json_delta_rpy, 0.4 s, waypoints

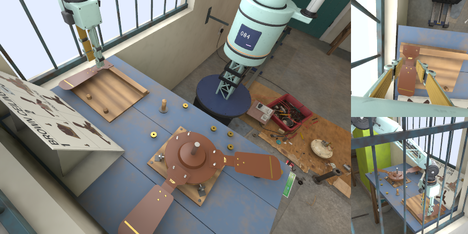R 858 -430 81, 0 2 -100, 4 100 2, 52. Camera 1220 199 610, -53 -27 -81, -59 80 12

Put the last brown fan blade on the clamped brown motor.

{"arm": {"position": {"x": 1.2, "y": 2.6, "z": -36.3}, "rotation": {"roll": -1.2, "pitch": -0.1, "yaw": 0.6}}}
